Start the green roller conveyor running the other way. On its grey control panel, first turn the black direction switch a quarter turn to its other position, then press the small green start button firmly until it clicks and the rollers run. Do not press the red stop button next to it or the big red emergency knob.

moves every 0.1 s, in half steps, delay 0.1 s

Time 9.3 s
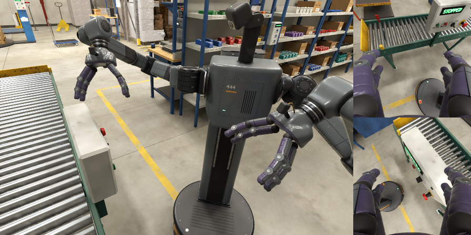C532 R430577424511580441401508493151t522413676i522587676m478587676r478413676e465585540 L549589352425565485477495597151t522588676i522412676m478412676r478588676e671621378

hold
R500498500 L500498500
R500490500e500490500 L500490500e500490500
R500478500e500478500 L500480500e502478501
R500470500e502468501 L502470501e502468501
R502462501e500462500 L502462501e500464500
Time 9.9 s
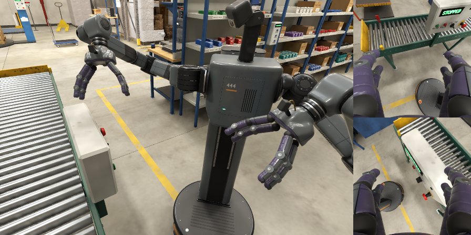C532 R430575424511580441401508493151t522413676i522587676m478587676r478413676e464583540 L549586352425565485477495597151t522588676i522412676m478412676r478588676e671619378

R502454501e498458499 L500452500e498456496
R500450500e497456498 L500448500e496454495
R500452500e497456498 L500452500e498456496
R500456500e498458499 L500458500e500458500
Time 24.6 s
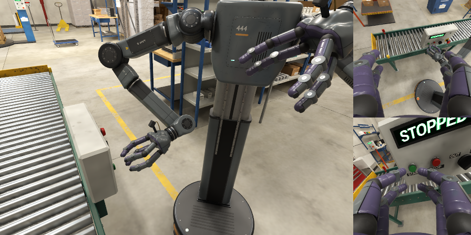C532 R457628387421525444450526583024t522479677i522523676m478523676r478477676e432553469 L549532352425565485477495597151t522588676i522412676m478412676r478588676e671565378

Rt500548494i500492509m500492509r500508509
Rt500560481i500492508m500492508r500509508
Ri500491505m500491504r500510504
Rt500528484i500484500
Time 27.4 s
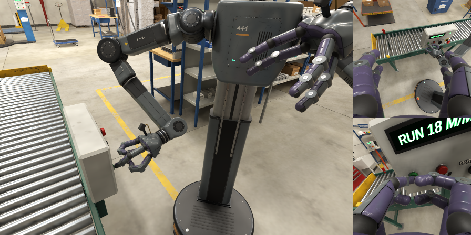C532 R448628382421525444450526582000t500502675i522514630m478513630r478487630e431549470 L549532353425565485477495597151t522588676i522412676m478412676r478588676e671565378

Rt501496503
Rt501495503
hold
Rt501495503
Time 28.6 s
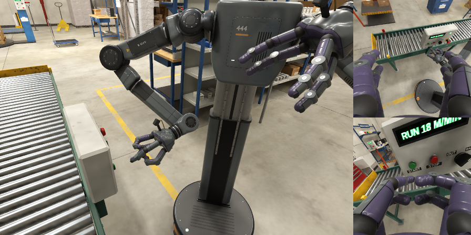C532 R464628392421525444450526582000t501499676i522514630m478513630r478487630e434557469 L549532353425565485477495597151t522588676i522412676m478412676r478588676e671565378

R526500518
R511502508
hold
hold
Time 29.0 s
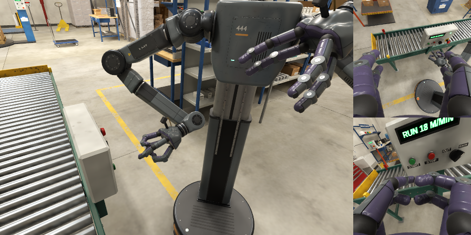C532 R468628394421525444450526583000t501500676i522514630m478513630r478487630e435559468 L549532352425565485477495597151t522588676i522412676m478412676r478588676e671565378

hold
hold
hold
hold
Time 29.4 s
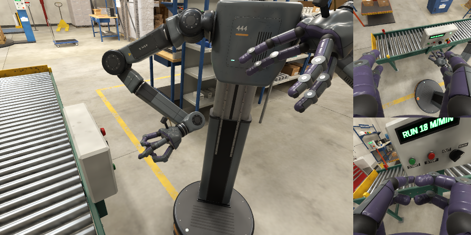C532 R468628394421525444450526583000t501500676i522514630m478513630r478487630e435559468 L549532352425565485477495597151t522588676i522412676m478412676r478588676e671565378

Rt500498501i500500502m500500502r500500502
Rt504483506i500506518m500507518r500494518
Rt510455509i500529540m500530540r500470540
Rt516431503i500559543m500559543r500441543
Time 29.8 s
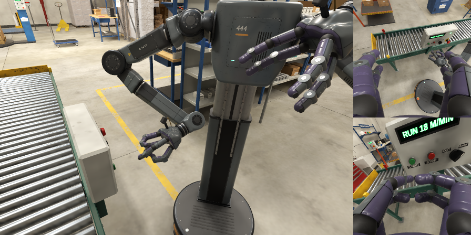C532 R468628394421525444450526583022t505481682i522522651m478522651r478479651e435559468 L549532352425565485477495597151t522588676i522412676m478412676r478588676e671565378

Rt516435495i500564526m500564526r500435526
Rt509461492m500544506r500456506
Rt506480493i500520498m500520498r500480498
hold
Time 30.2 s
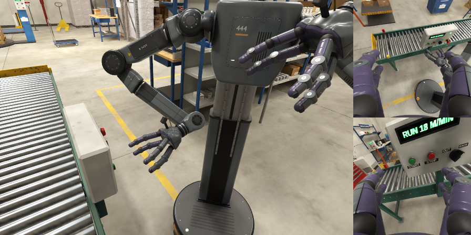C532 R468628394421525444450526583146t519418679i522583677m478583677r478416677e435559468 L549532352425565485477495597151t522588676i522412676m478412676r478588676e671565378

Rt502496498
hold
Rm500501500
hold
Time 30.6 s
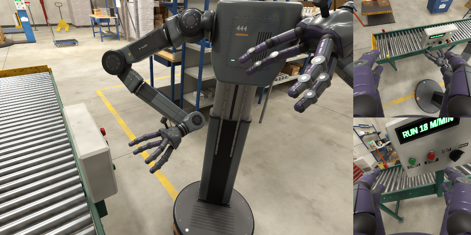C532 R468628394421525444450526583151t522412676i522587676m478587676r478413676e435559468 L549532352425565485477495597151t522588676i522412676m478412676r478588676e671565378

hold
hold
hold
hold
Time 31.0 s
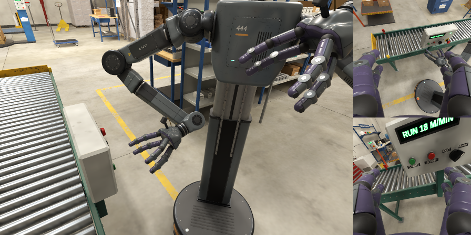C532 R468628394421525444450526583151t522412676i522587676m478588676r478413676e435559468 L549532352425565485477495597151t522588676i522412676m478412676r478588676e671565378

hold
hold
hold
hold
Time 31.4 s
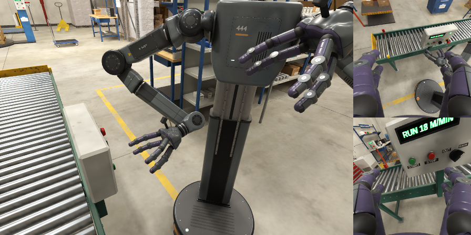C532 R468628394421525444450526583151t522412676i522587676m478588676r478413676e435559468 L549532352425565485477495597151t522588676i522412676m478412676r478588676e671565378

hold
hold
hold
hold
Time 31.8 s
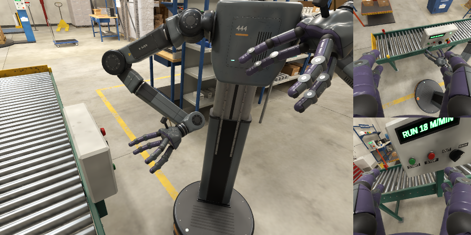C532 R468628394421525444450526583151t522412676i522587676m478588676r478413676e435559468 L549532352425565485477495597151t522588676i522412676m478412676r478588676e671565378

hold
hold
hold
hold
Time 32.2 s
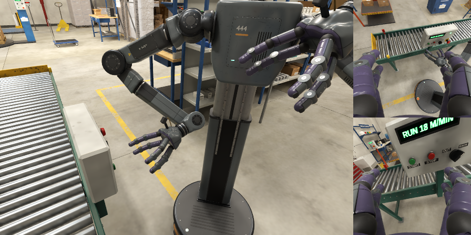C532 R468628394421525444450526583151t522412676i522587676m478588676r478413676e435559468 L549532352425565485477495597151t522588676i522412676m478412676r478588676e671565378

hold
hold
hold
hold
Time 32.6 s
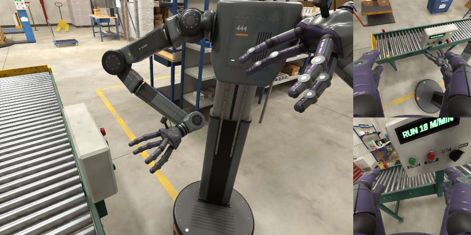C532 R468628394421525444450526583151t522412676i522587676m478588676r478413676e435559468 L549532352425565485477495597151t522588676i522412676m478412676r478588676e671565378

hold
hold
hold
hold
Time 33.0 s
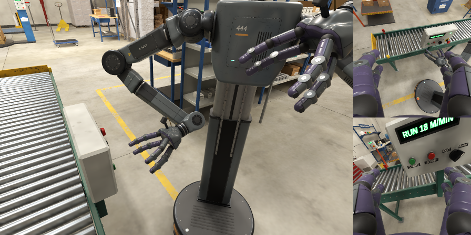C532 R468628394421525444450526583151t522412676i522587676m478588676r478413676e435559468 L549532352425565485477495597151t522588676i522412676m478412676r478588676e671565378

hold
hold
hold
hold
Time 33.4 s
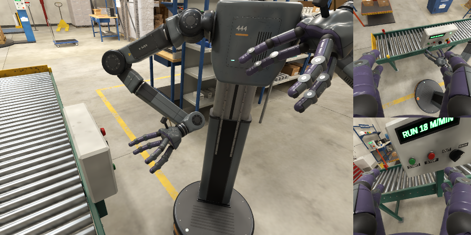C532 R468628394421525444450526583151t522412676i522587676m478588676r478413676e435559468 L549532352425565485477495597151t522588676i522412676m478412676r478588676e671565378

hold
hold
hold
hold
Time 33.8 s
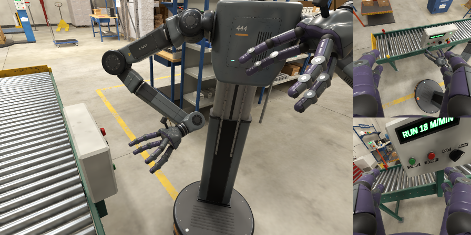C532 R468628394421525444450526583151t522412676i522587676m478588676r478413676e435559468 L549532352425565485477495597151t522588676i522412676m478412676r478588676e671565378

done
